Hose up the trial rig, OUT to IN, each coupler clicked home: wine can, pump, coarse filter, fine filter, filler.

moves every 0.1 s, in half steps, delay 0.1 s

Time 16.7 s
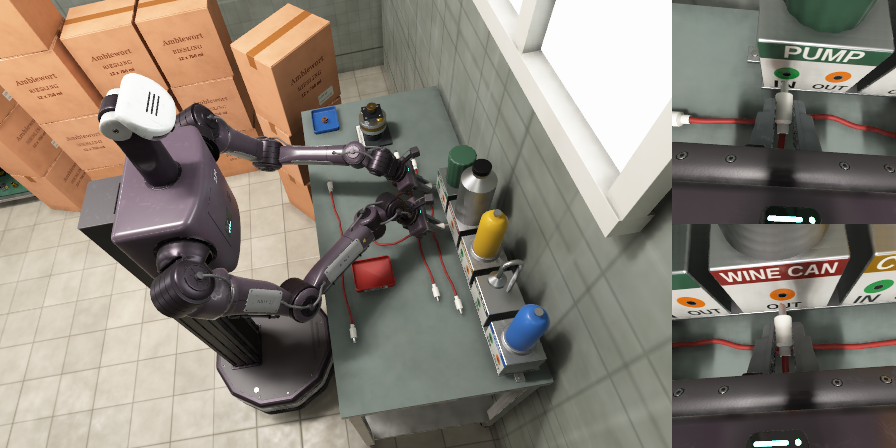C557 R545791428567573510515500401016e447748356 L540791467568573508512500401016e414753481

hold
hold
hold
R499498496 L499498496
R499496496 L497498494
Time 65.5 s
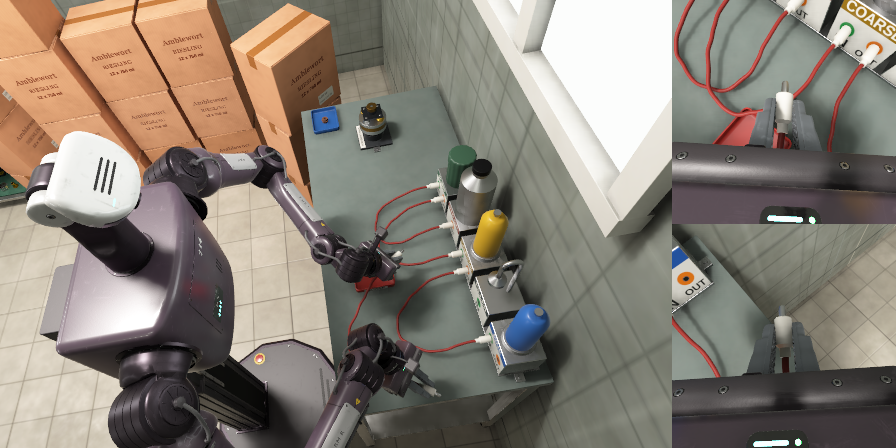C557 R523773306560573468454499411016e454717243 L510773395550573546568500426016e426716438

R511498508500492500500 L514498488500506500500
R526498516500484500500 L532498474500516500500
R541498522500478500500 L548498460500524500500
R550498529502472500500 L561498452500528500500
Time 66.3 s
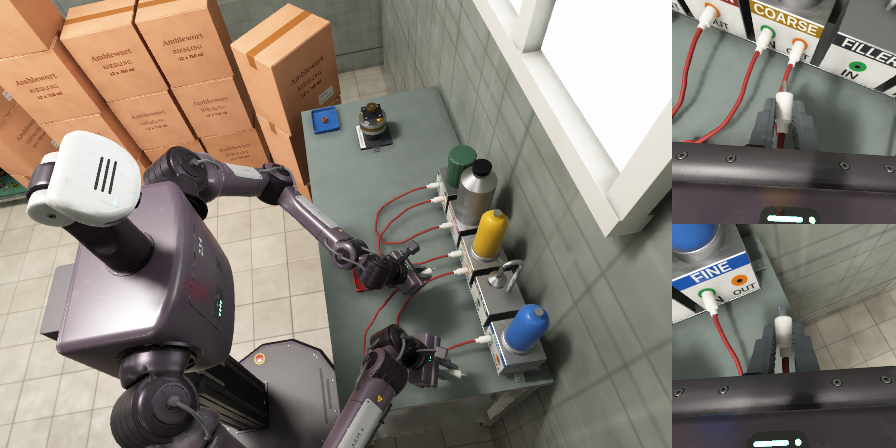C557 R541773316567573489485500401016e462712245 L532773380561574528542500409016e431722427

R559506537500470500500 L575506440498528498500
R556512532500472500500 L570512445498528500500
R545522527500478500500 L556522460500522500500e531498450
R532534519502484498500 L538534473500514500500
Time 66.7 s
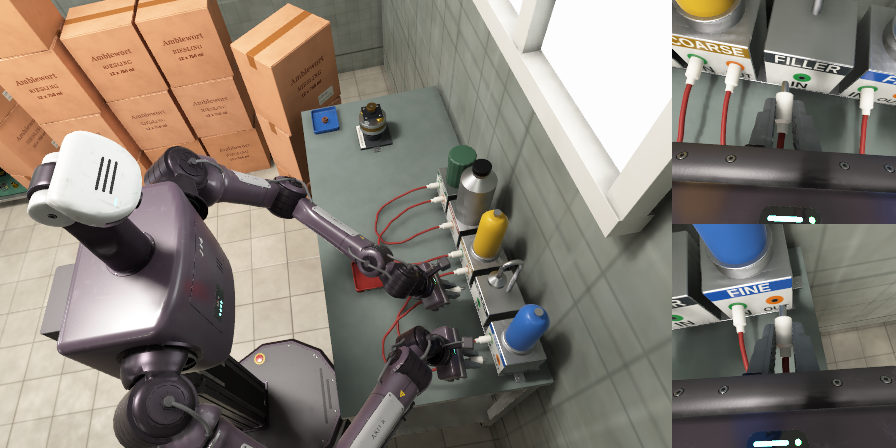C557 R555776324568573504507499400016e468708250 L549776367566573515522500402016e440722416

R521546511502490498500 L522546487498510498500
R513550506500494500500 L512550498498506498500
R505546505500496500500 L508548503500504500500
R504536503 L504536501500504500500
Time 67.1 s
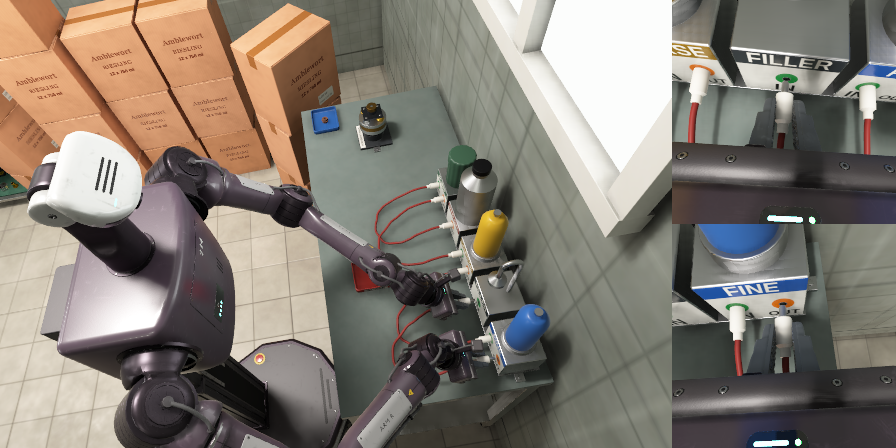C557 R560787326568573510514500401016e471708256 L554787365567573510515500401016e444722409

R500520500 L500520500
hold
hold
hold
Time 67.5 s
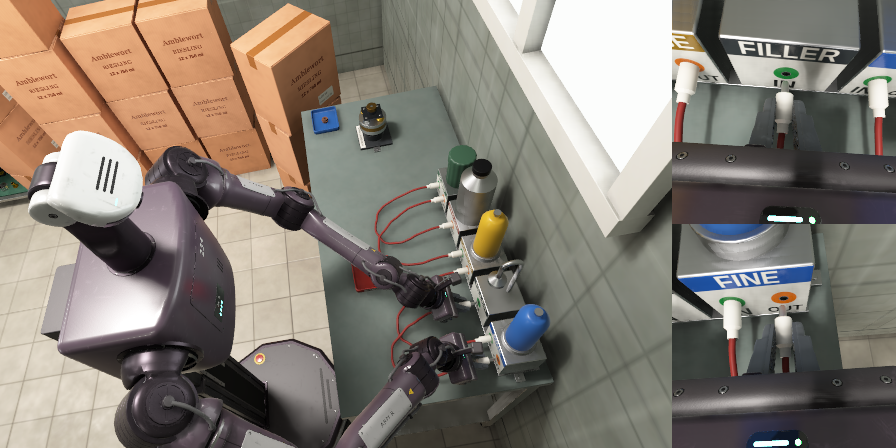C557 R560791326568573510514500401016e471709259 L555791364567573509514500401016e445722406

R498498500
hold
L500498502
hold
L498496502
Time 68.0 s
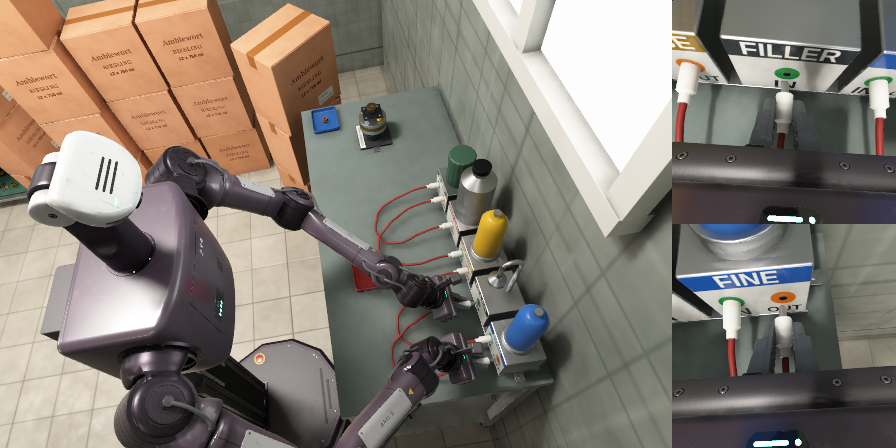C557 R560791326568573510514500401016e471710259 L555791365567573509514500401016e445722406

hold
hold
hold
R500498498498498500500
R504498499 L500498502
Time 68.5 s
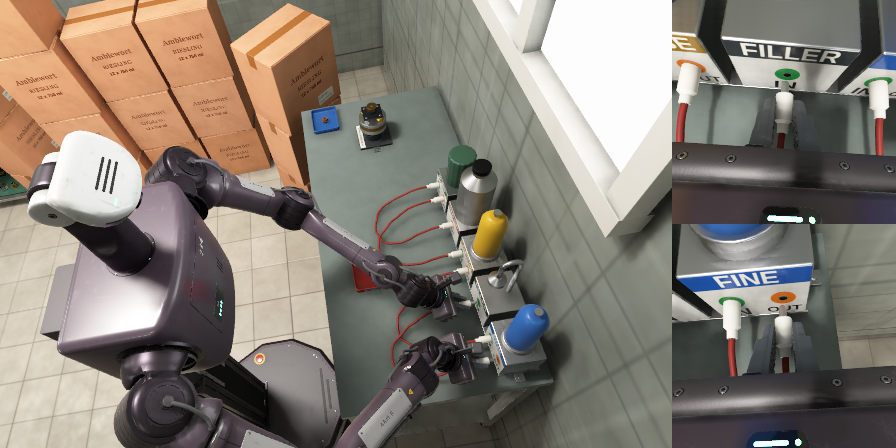C557 R560791326568573510515500401016e471710259 L555791365567573509514500401016e445722406

R508498499 L502498500
R510498501
R512496504 L500496500
R512496504
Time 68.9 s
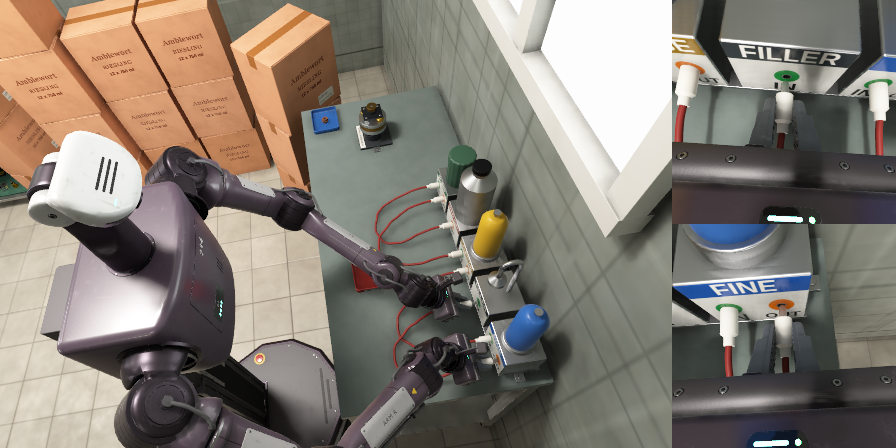C557 R563791326568573510515500401016e471709260 L555791365567573509514500401016e445721406

R516496504
R524494503
R532492505
R538492505 L502500500
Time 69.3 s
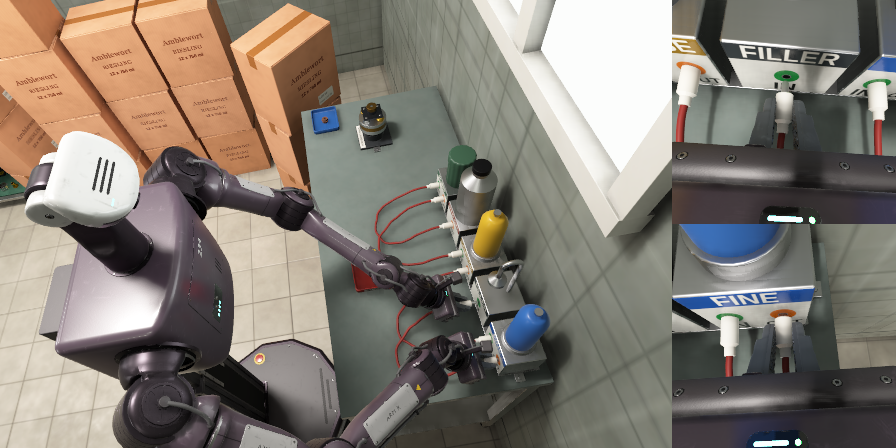C557 R565791327567574510516499401016e473709263 L555790365568573509514500401016e445721406

R538492505
hold
hold
R528490502
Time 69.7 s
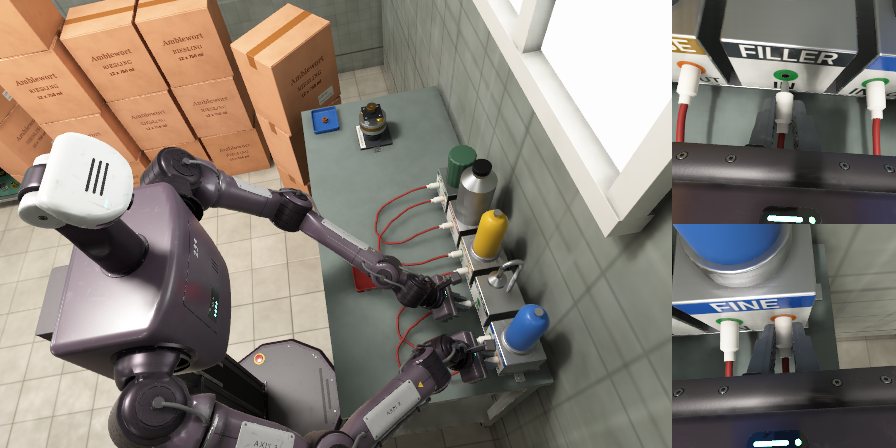C557 R566791327566575510516499401016e473709266 L555790365568573509514500401016e446721405

R518492501 L506502503
R506494501 L510502503
R502496500 L512500504
R500496500 L510496501
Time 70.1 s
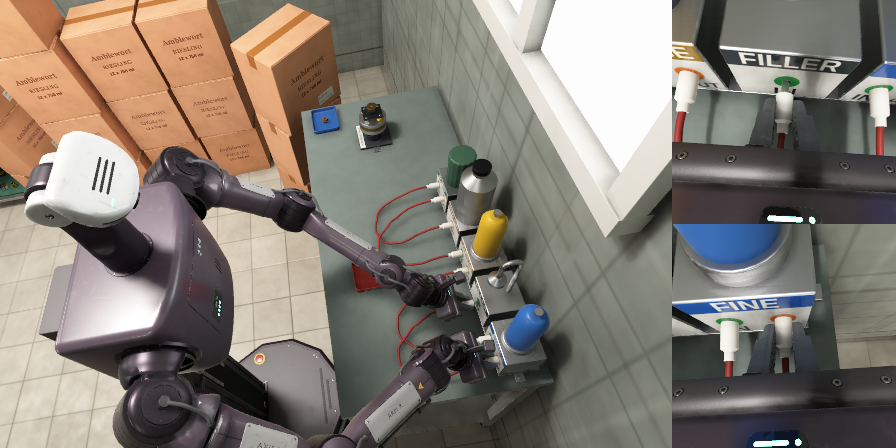C557 R566791327567574510515499401016e473709264 L557791365567573509514500401016e446721404

R502496500 L515494506
R504496503 L525494508
R508496503 L535492509
R512496504 L539490510
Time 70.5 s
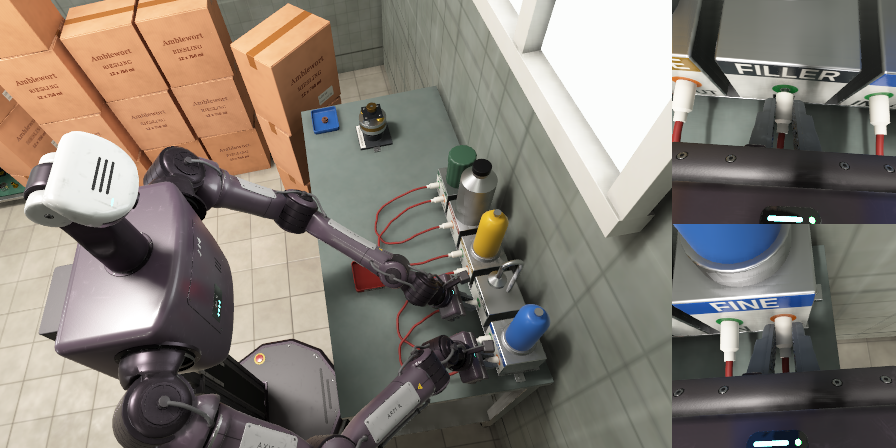C557 R566791327567574510515499401016e473709264 L559791365566574509513501401016e448719402

L539490510499498494500
hold
hold
L527492506
R506496501 L518492505
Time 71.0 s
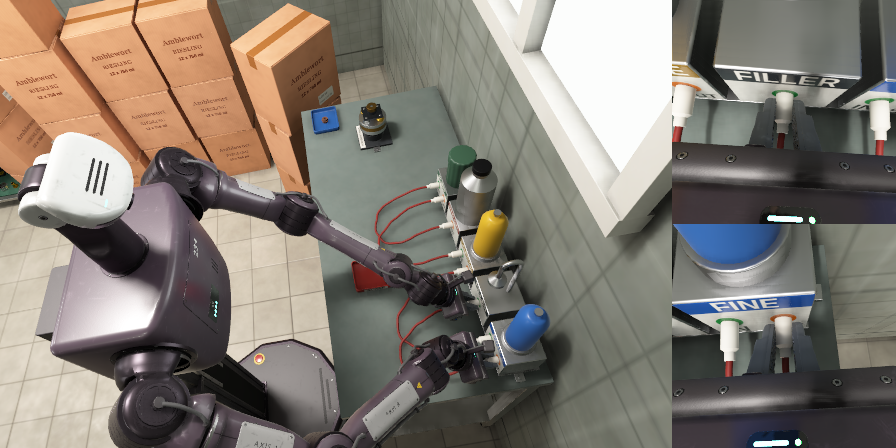C557 R566791327567574510515499401016e473709266 L560791365565575510514501401016e450718400

R502496500 L506494503
R496496499 L498496502
R492496499 L494496501
L492496501
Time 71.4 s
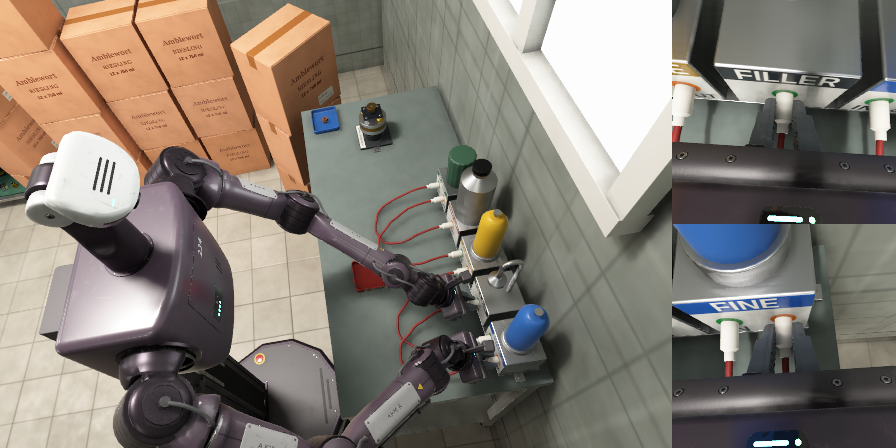C557 R566791327567574510515499401016e473709264 L560791365567574510514500401016e449719402

hold
hold
R494496499500500498522 L494496501500500500522
hold
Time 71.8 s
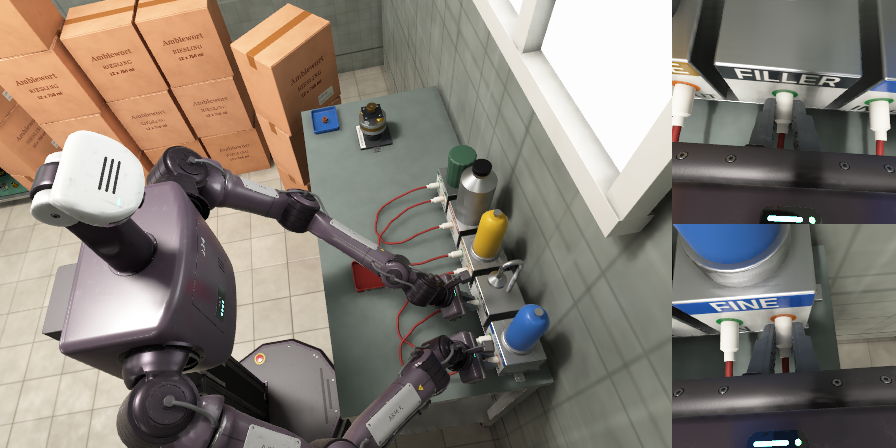C557 R566791327567573510515500401016e473709263 L560791365567573509514500401016e448719403

hold
hold
hold
hold
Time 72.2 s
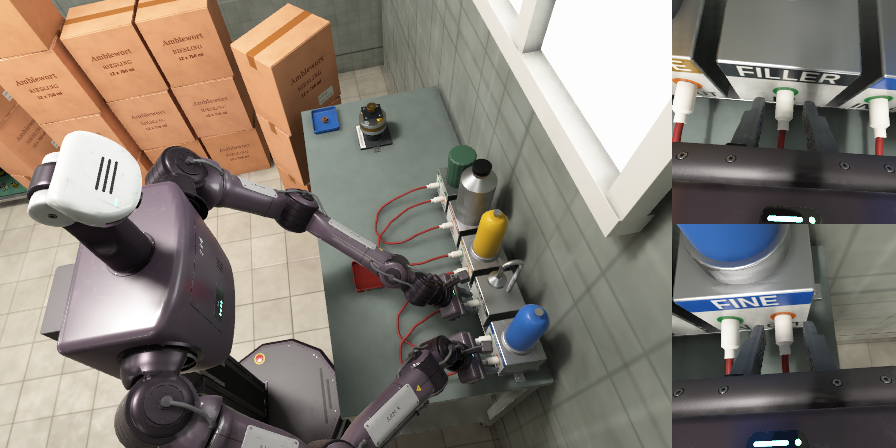C557 R565790327568573510515500401038e472709262 L559790365567573510514500401038e448719403

R496498499 L498496500
R486484498 L486484500
R472468496 L472468498
R457450490 L456452500
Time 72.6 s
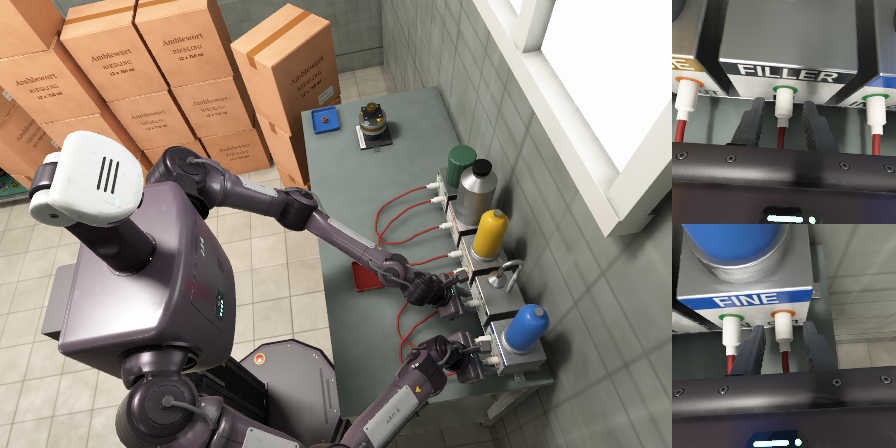C557 R564788326568573510515500401038e472708261 L558789365567573509514500401038e447720405

R446440484500500500509 L443442504500500500509e466514544
R441442471 L436440513
R439446461500500500518 L432444523500500500518
R440448453 L431448531
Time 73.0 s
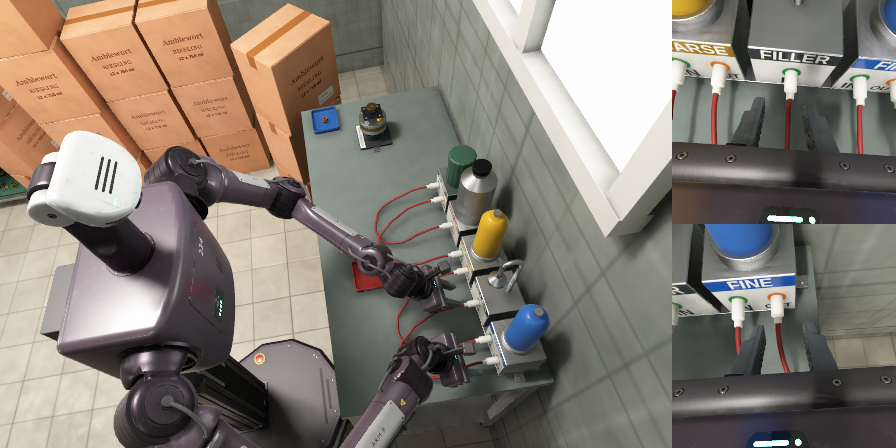C557 R552776321568573510515500401038e468705247 L545776367567573509514500401038e439723416

R440450451500500500525 L429452530500498500525
R442454453 L433454531
R447458458498500500504 L439458528500500500507
R460468468 L454468522
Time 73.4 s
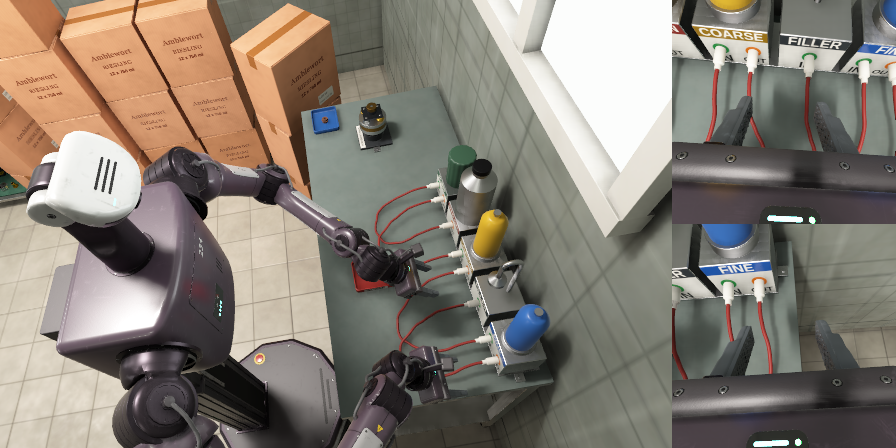C557 R539766311568573510515500401066e461700232 L530765373567573510514500401066e428723428

R473480480 L469480516
R487490490 L485490508
hold
L498500502
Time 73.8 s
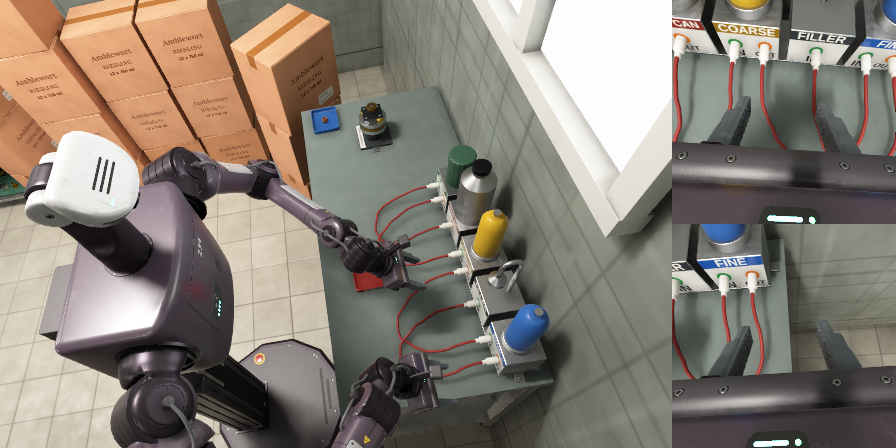C557 R534762307568573510515499401066e457697226 L525762376567573509514500401066e422723432

hold
hold
hold
hold
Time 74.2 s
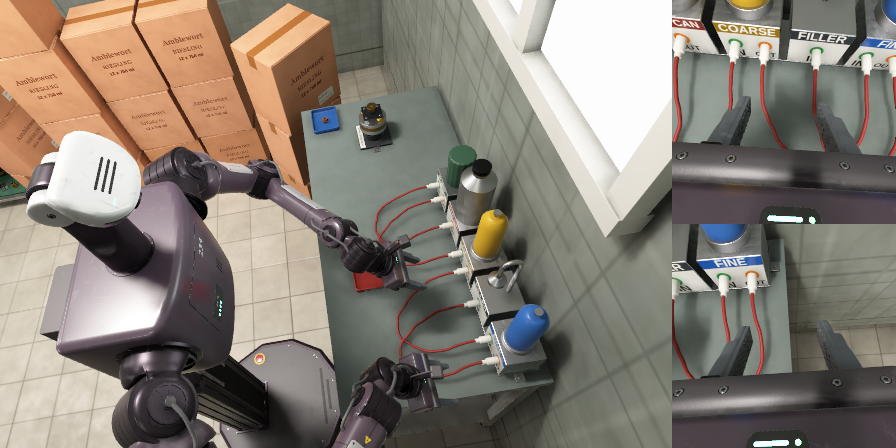C557 R534762307568573510515499401066e457697226 L525762376567573510514500401066e422723432

R498496502 L498498500
hold
hold
hold
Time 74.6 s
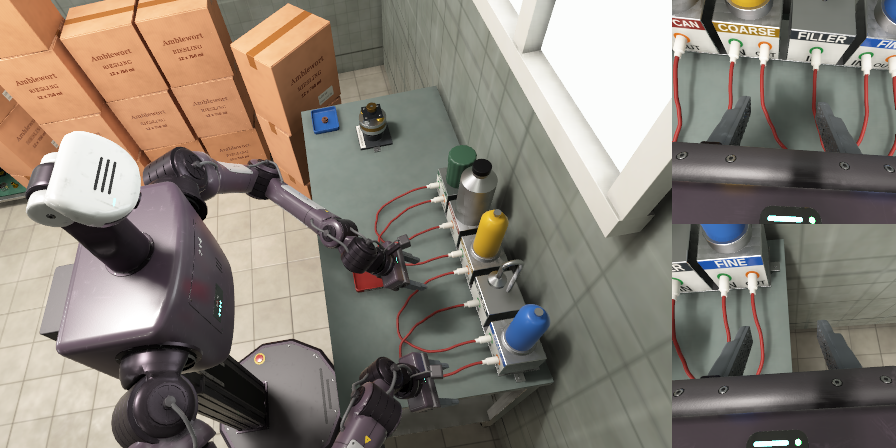C557 R534762307568573510515499401066e457697227 L525762376567573510514500401066e422723432

hold
hold
hold
hold
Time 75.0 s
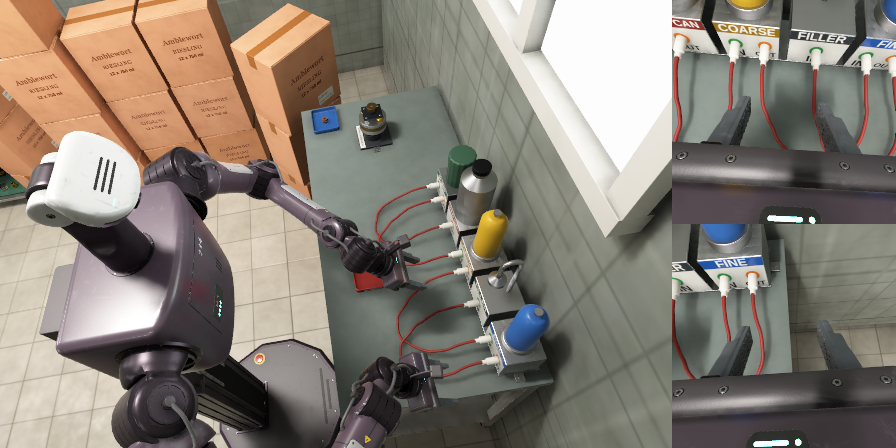C557 R534762307568573510515499401066e457697227 L525762376567573510514500401066e422723432

hold
hold
hold
hold
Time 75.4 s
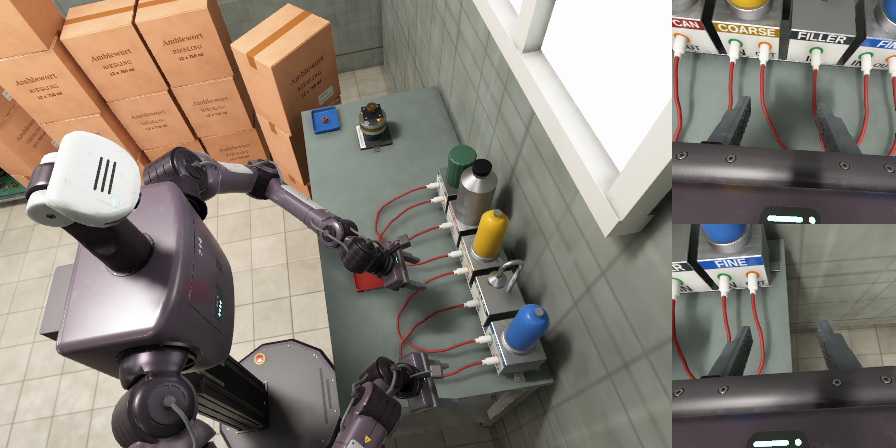C557 R534762307568573510515499401066e457697227 L525762376567573510514500401066e422723432

done
